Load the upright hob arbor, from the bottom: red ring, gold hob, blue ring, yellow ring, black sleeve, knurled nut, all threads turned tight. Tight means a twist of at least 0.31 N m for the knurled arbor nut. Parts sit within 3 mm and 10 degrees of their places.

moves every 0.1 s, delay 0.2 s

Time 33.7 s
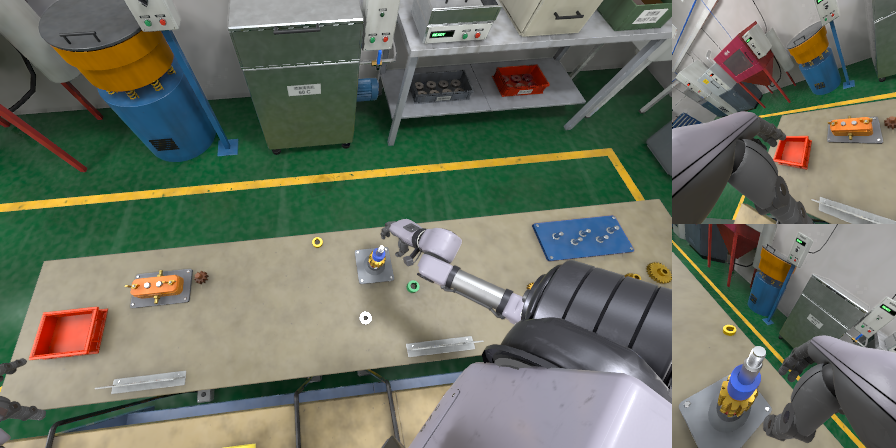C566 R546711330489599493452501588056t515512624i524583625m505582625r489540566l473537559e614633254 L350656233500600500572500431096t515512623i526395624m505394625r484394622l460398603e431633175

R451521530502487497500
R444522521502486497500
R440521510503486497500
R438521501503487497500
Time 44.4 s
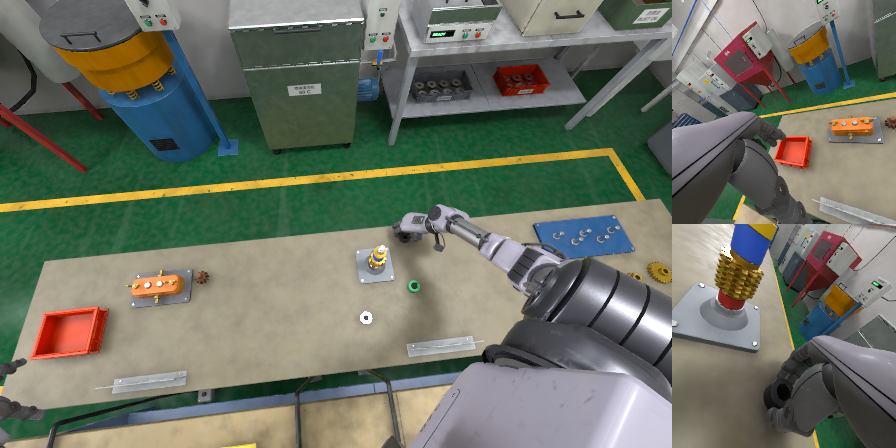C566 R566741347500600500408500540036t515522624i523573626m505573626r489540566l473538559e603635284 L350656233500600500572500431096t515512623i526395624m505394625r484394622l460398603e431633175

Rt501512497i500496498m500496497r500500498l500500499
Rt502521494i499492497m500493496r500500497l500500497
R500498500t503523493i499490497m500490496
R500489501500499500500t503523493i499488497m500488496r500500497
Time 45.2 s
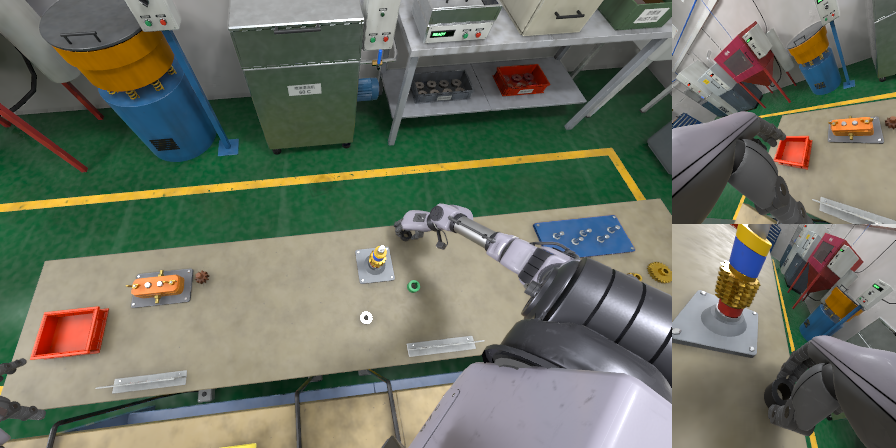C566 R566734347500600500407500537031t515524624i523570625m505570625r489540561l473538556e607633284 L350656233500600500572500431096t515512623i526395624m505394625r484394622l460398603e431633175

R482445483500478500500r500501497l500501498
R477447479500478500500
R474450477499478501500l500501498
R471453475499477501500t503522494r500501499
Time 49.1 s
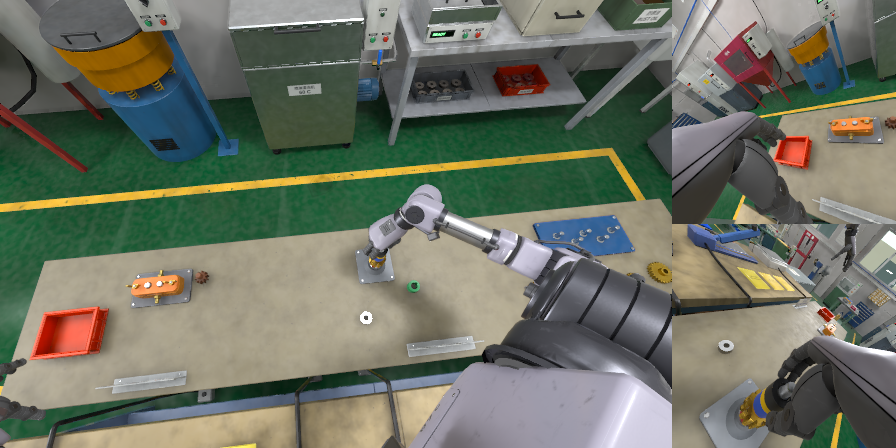C566 R536702321502600499410501456045t514516624i523577625m505577625r489540564l473538558e612629282 L350656233500600500572500431096t515512623i526395624m505394625r484394622l460398603e431633175

R500498500t500498500i500502500m500502500
R500487500t500495500i501505500m500505500
R501476499m500505500
R501472497
R499479490500499500500
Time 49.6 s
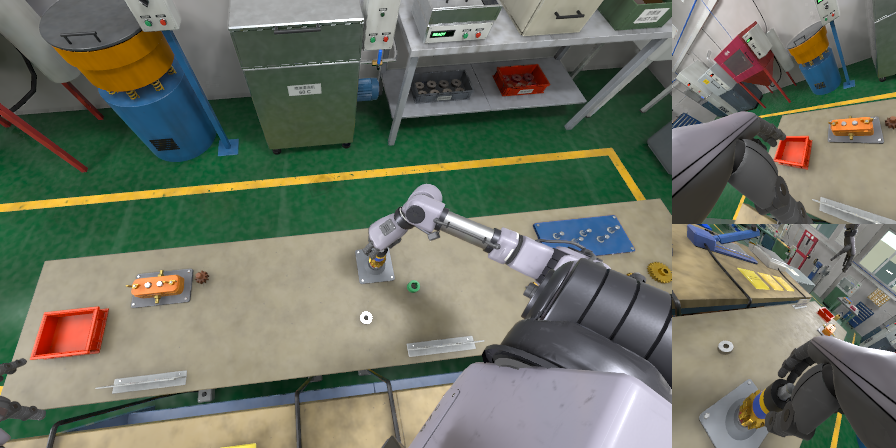C566 R536700320502600499410501456049t515515624i523579625m505579625r489540566l473538560e613628283 L350656233500600500572500431096t515512623i526395624m505394625r484394622l460398603e431633175

R496496476500497501500
R494514463500496501500
R494530453500496501500
R493539451500495500500
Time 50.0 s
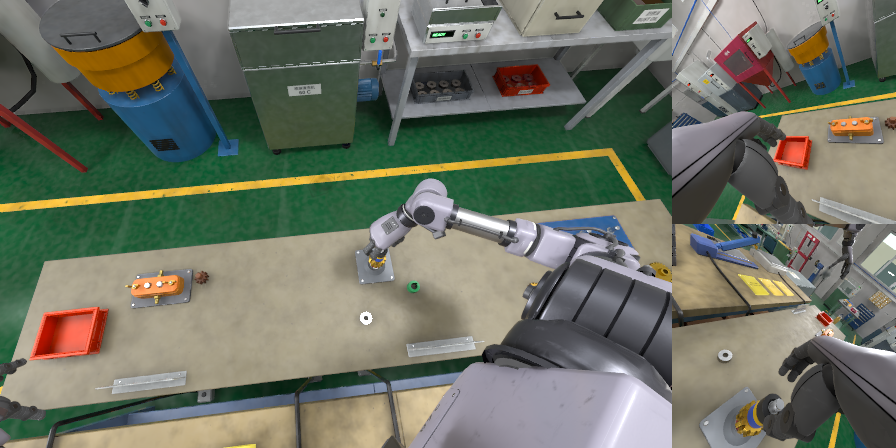C566 R536692316501600500411501454055t515512624i524582625m505582625r489540566l473538560e619622285 L350656233500600500572500431096t515512623i526395624m505394625r484394622l460398603e431633175

R494547451500495500500
R493550454500494500500
R495551458500494500500
R494549463500495501500
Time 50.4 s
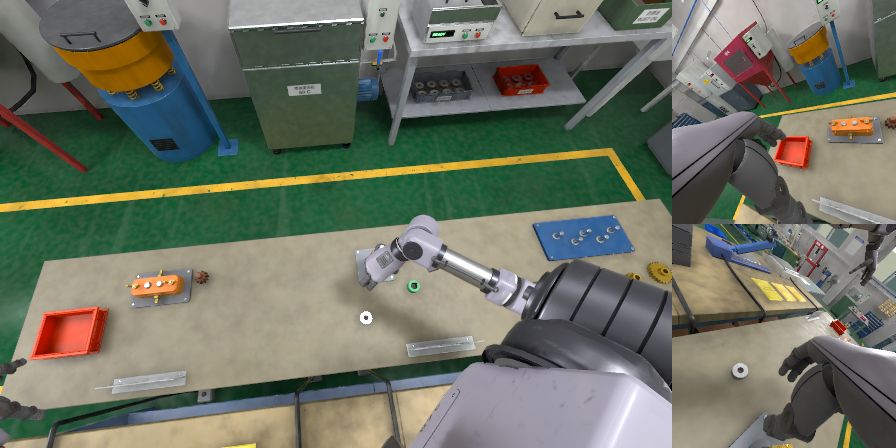C566 R533708297501600499414500448055t515512624i524582625m505582625r489540566l473538560e609637260 L350656233500600500572500431096t515512623i526395624m505394625r484394622l460398603e431633175

R496542469501496500500
R497531478501497500500
R498516488
R500505497
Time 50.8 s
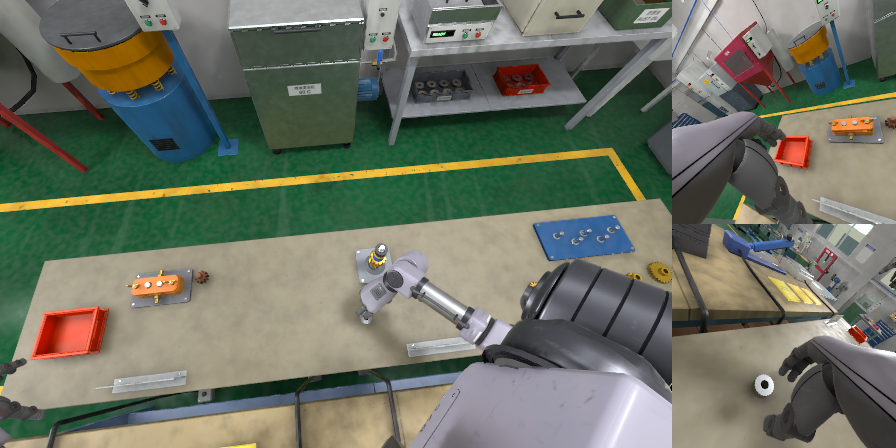C566 R531728281500600500418500442055t515512624i524582625m505582625r489540566l473538560e595644242 L350656233500600500572500431096t515512623i526395624m505394625r484394622l460398603e431633175

hold
hold
R496504498
R493510495
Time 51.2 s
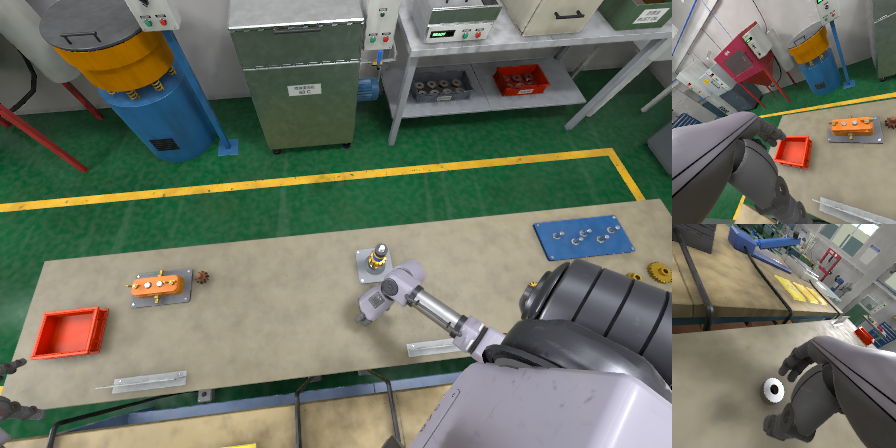C566 R531732278500600500419500441055t515512624i524582625m505582625r489540566l473538560e592645240 L350656233500600500572500431096t515512623i526395624m505394625r484394622l460398603e431633175

R490517493
R491521494t500503500i500498500m500498500
R493519497t500507500i499495500m500495500
R497513498t500510500i499492500m500492500
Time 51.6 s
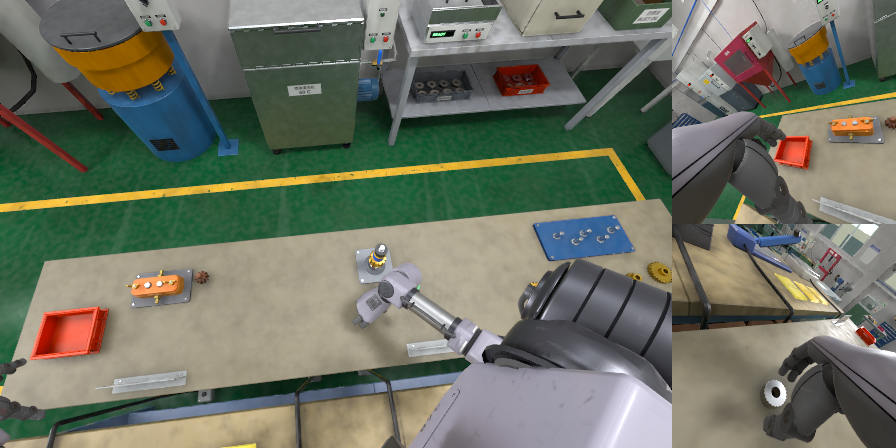C566 R528736276500600500419500441055t515512624i524582625m505582625r489540566l473538560e588646239 L350656233500600500572500431096t515512623i526395624m505394625r484394622l460398603e431633175

R499507499t500511500i499490500m500490500
Rt500511500i499489500m500489500
Rt500503500i499489500m500489500
Ri500499499m500499499
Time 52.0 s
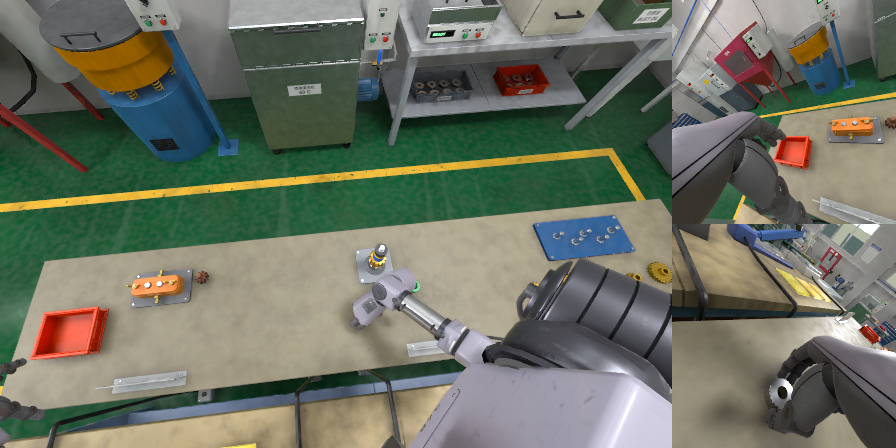C566 R526742275500600500419500441038t515521624i523574625m505574625r489540566l473538560e584647240 L350656233500600500572500431096t515512623i526395624m505394625r484394622l460398603e431633175

Rt501513497i500496499m500497498r500500498l500500498
Rt502524494i500494498m500494497r500500497
R500498500t502524493i499490497m500491496r500500497l500500497
R500488500500499500500t502524493i499487497m500488496r500500497
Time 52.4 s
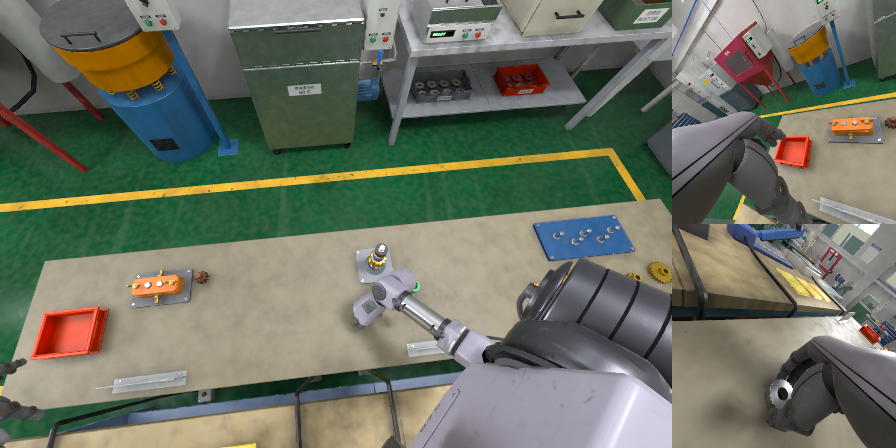C566 R526742275500600500419500441035t515521625i523571625m505571625r489540566l473538559e584647240 L350656233500600500572500431096t515512623i526395624m505394625r484394622l460398603e431633175

R501475501500498500500t502523494r500500497l500500498
R502459506500494500500t502522494r500500497l500500498
R502447512500490500500r500500497l500500498
R504444523500487500500
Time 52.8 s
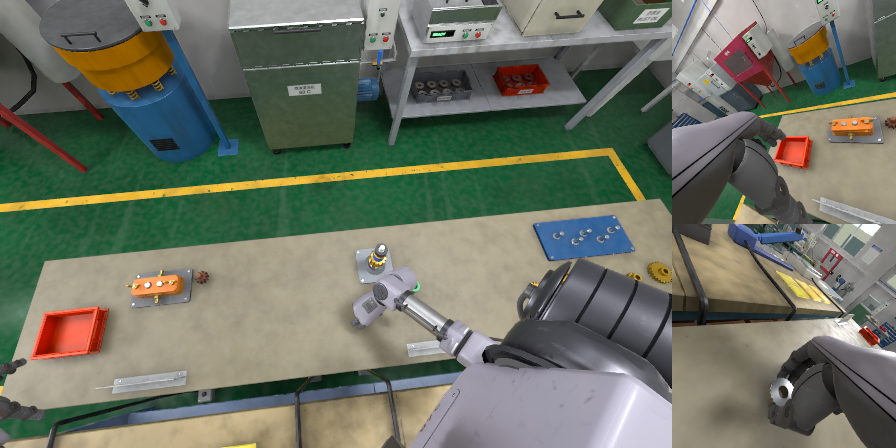C566 R527737275500600500420500440032t515524624i523571625m505571625r489540561l473538556e586646239 L350656233500600500572500431096t515512623i526395624m505394625r484394622l460398603e431633175

R506447531500487500500r500501497l500501498
R508450538499487500500
R509451542499486500500
R510454545500486500500r500501499l500501498
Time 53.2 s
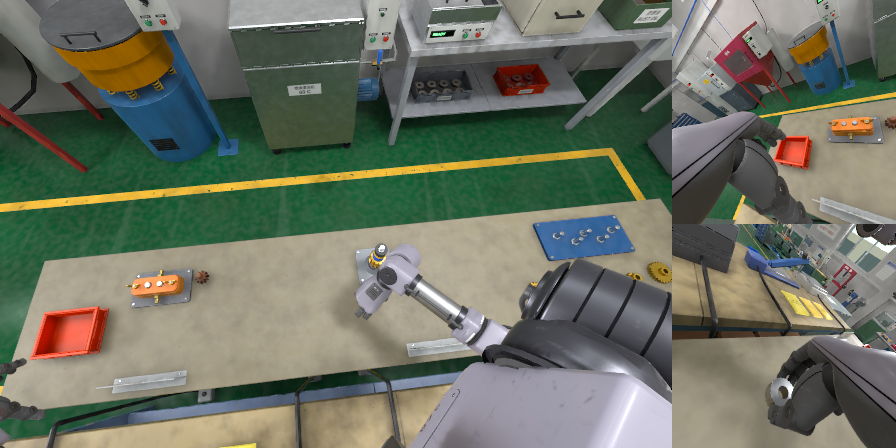C566 R528715283500600501431500428032t515523624i523571625m505571625r489540558l473538554e593645245 L350656233500600500572500431096t515512623i526395624m505394625r484394622l460398603e431633175

R510458547500487500500
R510466549499487500500
R510474551499488500500
R509486543500490500500
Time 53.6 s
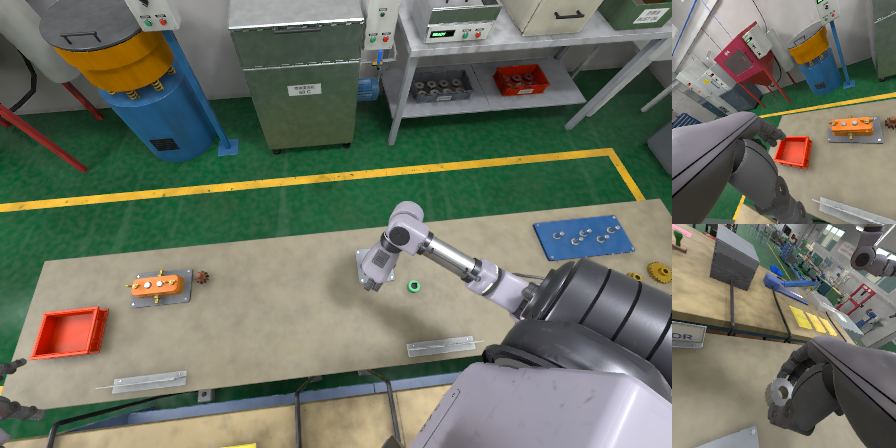C566 R532696301500600501446500416032t515523624i523571625m505571625r488542556l472539552e603639271 L350656233500600500572500431096t515512623i526395624m505394625r484394622l460398603e431633175

R507496532500493500500
R504501516
hold
hold
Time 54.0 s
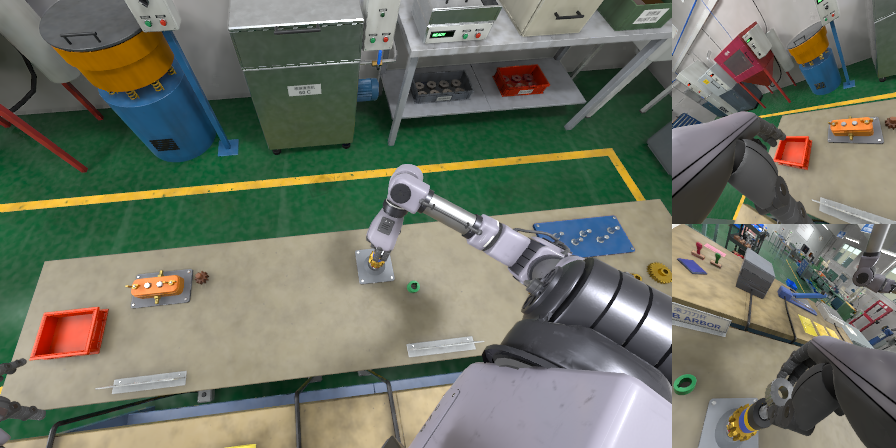C566 R536689319500600500459499409032t515523624i523571625m505571625r488542556l472539551e602633290 L350656233500600500572500431096t515512623i526395624m505394625r484394622l460398603e431633175

hold
hold
hold
R500501501
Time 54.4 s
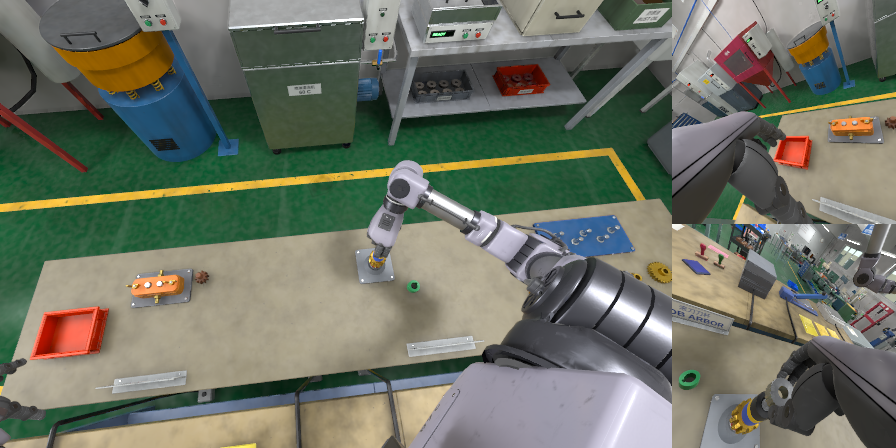C566 R536690320500600500459500409032t515523624i523571625m505571625r488542556l472539551e602633291 L350656233500600500572500431096t515512623i526395624m505394625r484394622l460398603e431633175

R500503501500499499500
R500505501
R500505501
R500505502
R500505501
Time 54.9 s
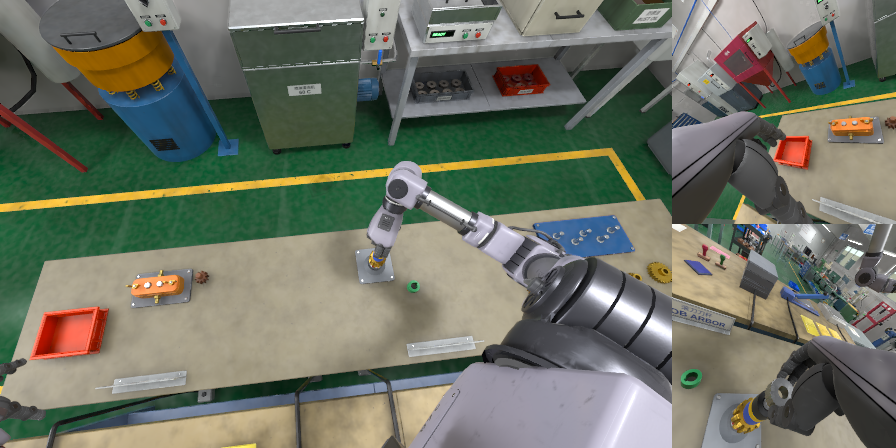C566 R536691320500600500460500408032t515523624i523571625m505571625r488542556l472539551e600634290 L350656233500600500572500431096t515512623i526395624m505394625r484394622l460398603e431633175

R499505500
R500505500
R500504500
R500504500
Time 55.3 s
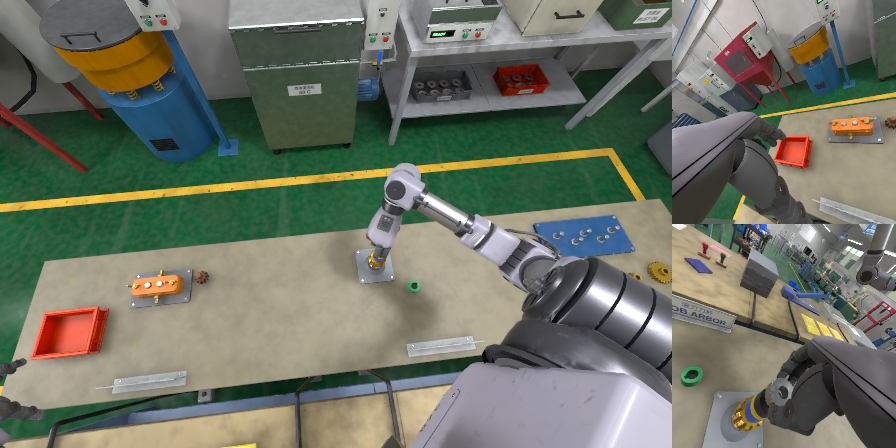C566 R536693321500600500460500408032t515523624i523571625m505571625r488542556l472539551e599635289 L350656233500600500572500431096t515512623i526395624m505394625r484394622l460398603e431633175

R500505500
R500505500
R500505500
R500505500
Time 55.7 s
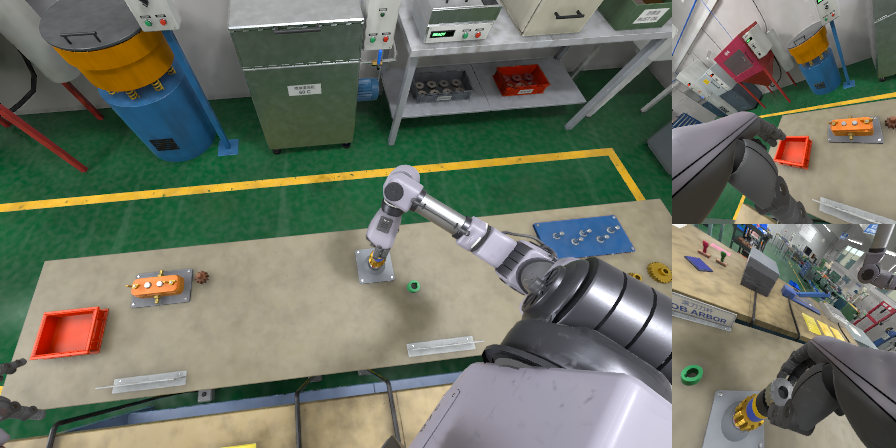C566 R536695321500600500460500408032t515523624i523571625m505571625r488542556l472539551e597636288 L350656233500600500572500431096t515512623i526395624m505394625r484394622l460398603e431633175

R500499500
hold
R500500500
hold
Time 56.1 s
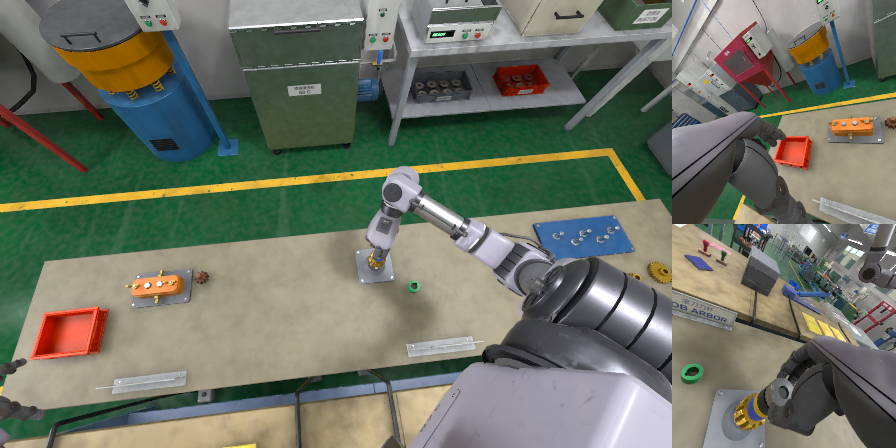C566 R536696321500600500460500408032t515523624i523571625m505571625r488542556l472539551e597637288 L350656233500600500572500431096t515512623i526395624m505394625r484394622l460398603e431634175

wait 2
R499501497t502519495i499490498m500491497r500501500l500501500
R499503493501500501500t501507499i500496499m500496499
R503503484t500501500i500501500m500501500r500499500l500499500
R508503476t500501500r500499500l500499500
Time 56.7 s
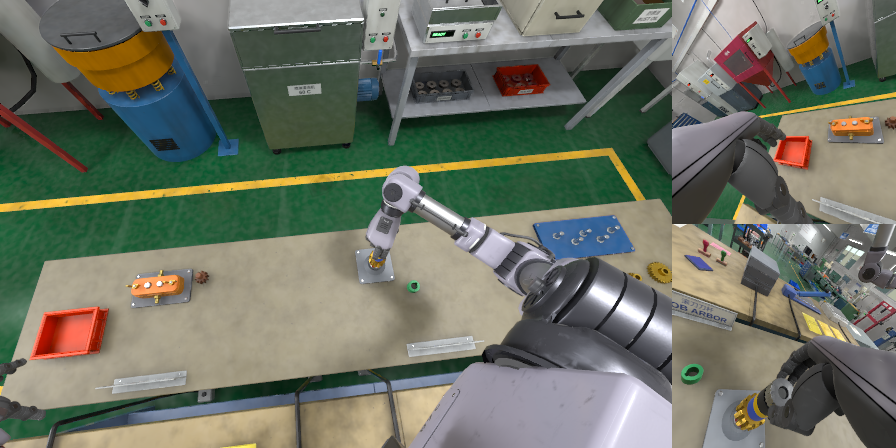C566 R536696321501600500460500408032t515523624i523570625m505570625r488542556l472540551e597637287 L350656233500600500572500431096t515512623i526395624m505394625r484394622l460398603e431633175

R504504471t501504500i500504501m500503501
R494503473t501507499m500503500
R482501481t499506499i500503500m500504500
R475500492t497502499i501505500m500506500r500499502l500500502
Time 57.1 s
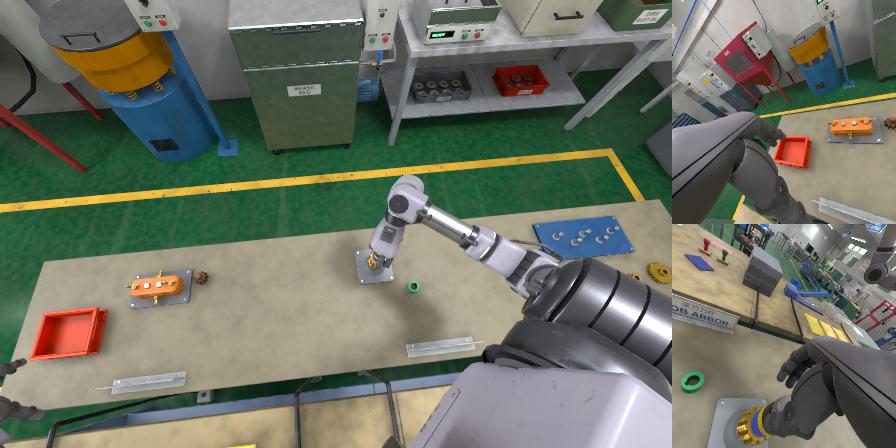C566 R539697314500600501460501408042t516514625i523571625m505571625r488542556l472539551e602636283 L350656233500600500572500431096t515512623i526395624m505394625r484394622l460398603e431633175

R474500505t495499499m500504500r500499505l500499505
R478500517t492495500r500500507l500498505
R490500526t491490501r500499506l500499505
R504500528t494485501r500499505
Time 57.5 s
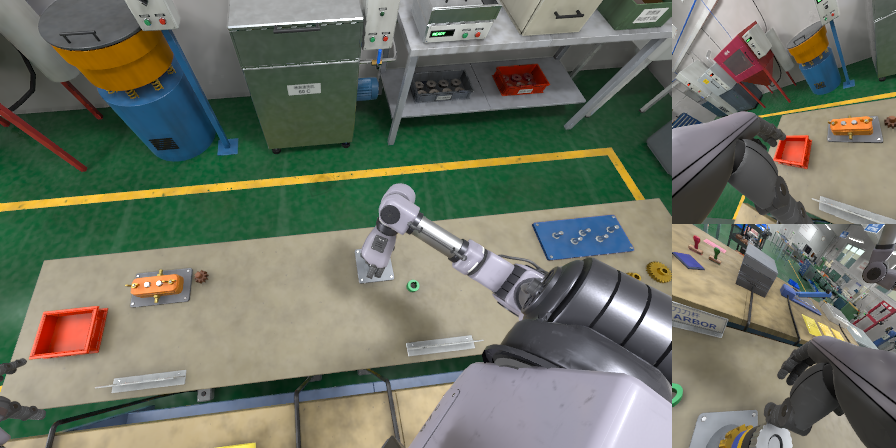C566 R531697309500600500459500409036t520525623i523576626m505577625r488541558l473539553e595641277 L350656233500600500572500431096t515512623i526395624m505394625r484394622l460398603e431633175

R517501521t498484501l500500502
R524501511t502487501
R525501497t504493501l500500501
R520501487t505498501
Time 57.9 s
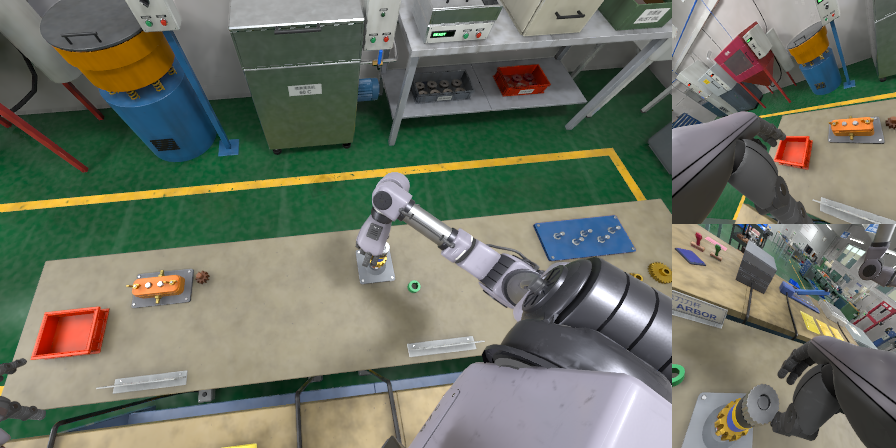C566 R530697318499600501460500408046t509516624i523577626m505577625r489540565l473538558e592641284 L350656233500600500572500431096t515512623i526395624m505394625r484394622l460398603e431633175

R509501479t504503500
R498501477t503506500
R486500482t502508500
R478500488t500511500
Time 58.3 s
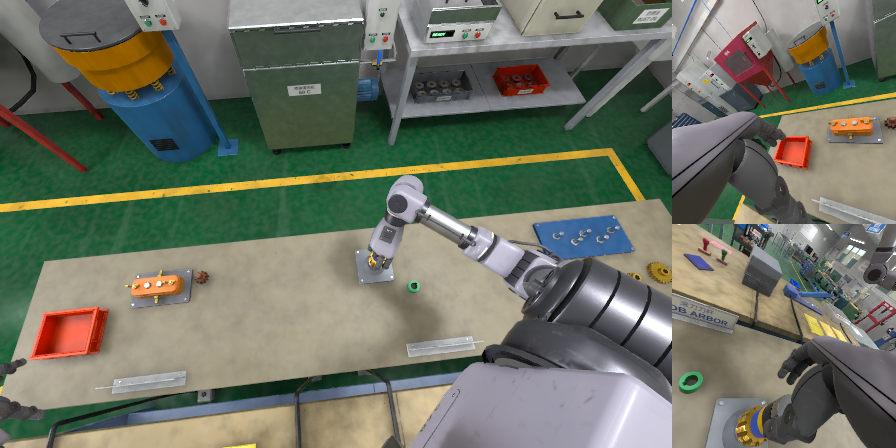C566 R538697314500600501460501408055t514507625i523577626m505577625r489540566l473538559e601636283 L350656233500600500572500431096t515512623i526395624m505394625r484394622l460398603e431633175

R474500501t496511500
R475500513t491510499
R483500524t488502499
R496500529t489491501
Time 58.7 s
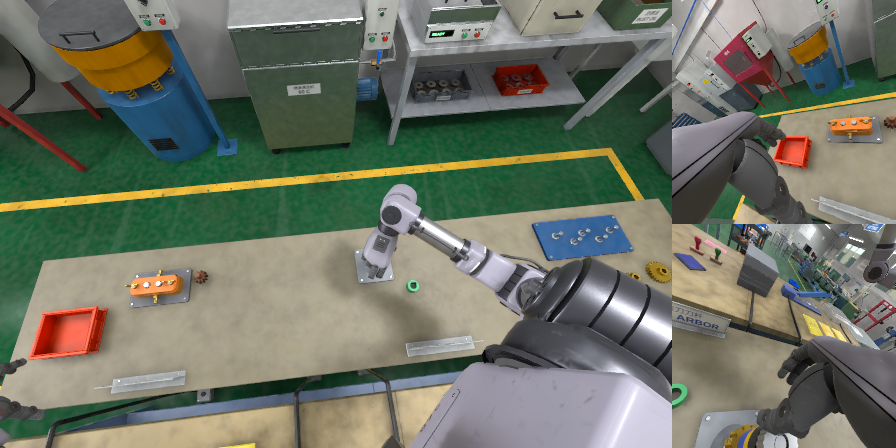C566 R533698308500600500459500409043t525519624i523577626m505577625r489540566l473538559e596641277 L350656233500600500572500431096t515512623i526395624m505394625r484394622l460398603e431633175

R513501525t493486502
R523501515t498484502
R526501501t502487501
R522501490t506493500
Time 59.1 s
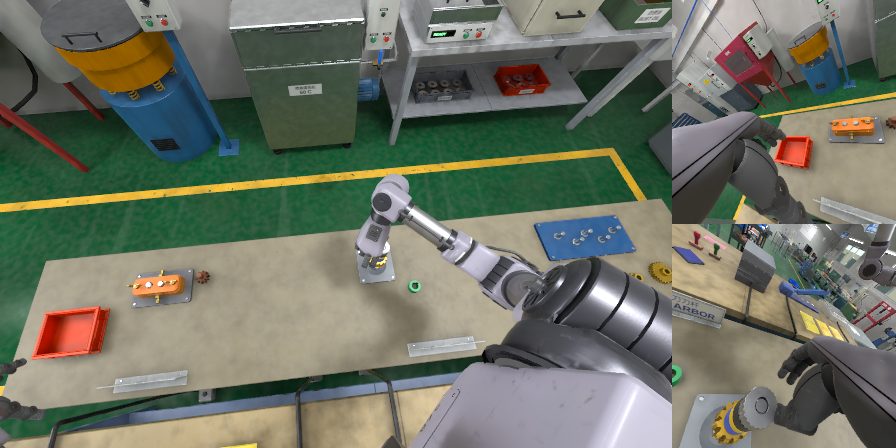C566 R530698317499600501460500408038t509524623i523577626m505577625r489540566l473538559e591641283 L349656233500600500572500431096t515512623i526395624m505394625r484394622l460398603e432633175

R513501480t507499500
R502501477t506503500
R490501479t504507500
R481501485t502511500
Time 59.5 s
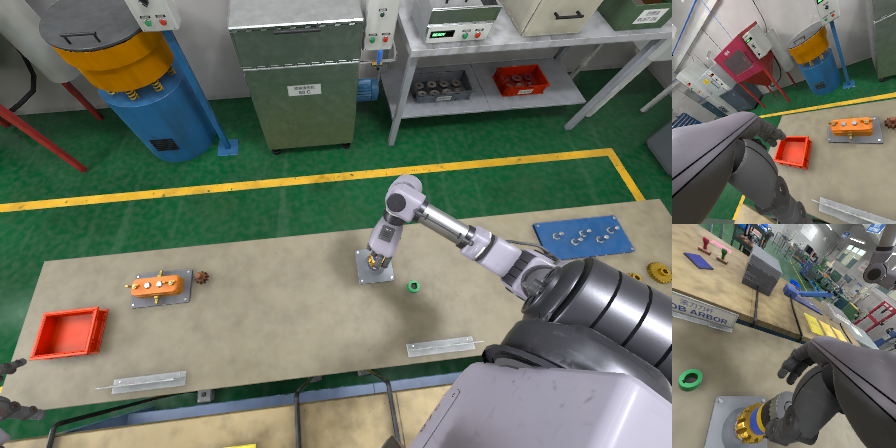C566 R538698315500600501460501408055t512507624i523577626m505577625r489540566l473538559e601637283 L350656233500600500572500431096t515512623i526395624m505394625r484394622l460398603e431633175

R475500497t499513500
R472500509t496512500
R472500521
R477501528t491494501
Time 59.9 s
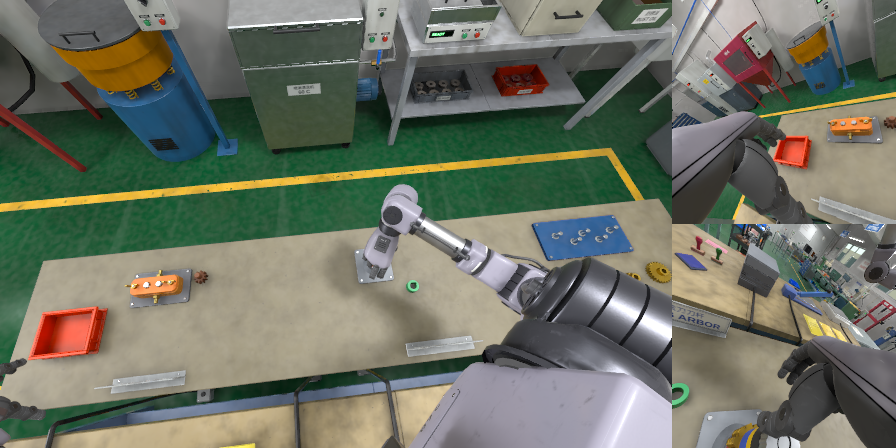C566 R533698308500600500459500409045t525516624i523577626m505577625r489540566l473538559e596641277 L350656233500600500572500431096t515512623i526395624m505394625r484394622l460398603e431633175

R497501531t489488502
R515500527t493491501
R528498516t498495500
R530497503500500500500t502498500
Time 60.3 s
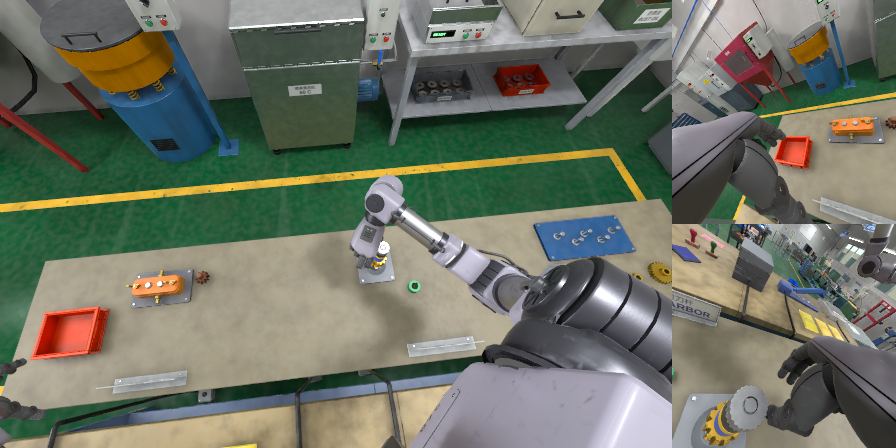C566 R526698317500600500460500408041t516521624i523577626m505577625r489540566l473538559e586644282 L349656233500600500572500431096t515512623i526395624m505394625r484394622l460398603e431634175

R521499496
hold
Rt501500500
hold
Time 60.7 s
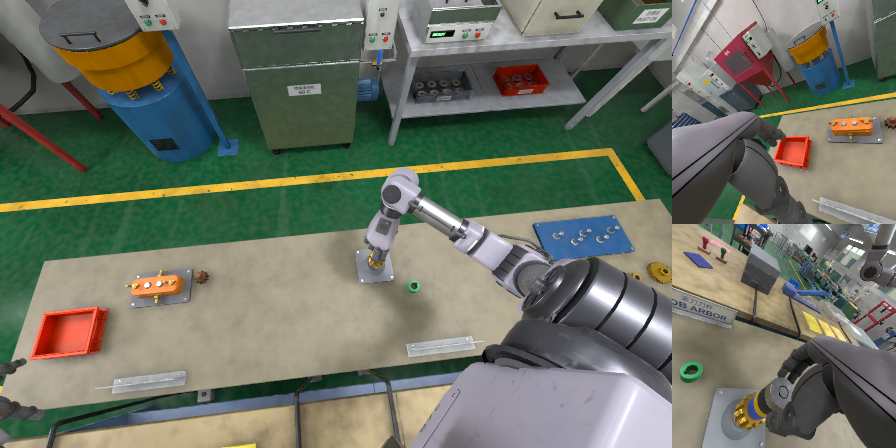C566 R536697321500600500460500408046t514516624i523577626m505577625r489540566l473538559e597637287 L350656233500600500572500431096t515512623i526395624m505394625r484394622l460398603e431633175

hold
R499500498
R498500494
R503500487
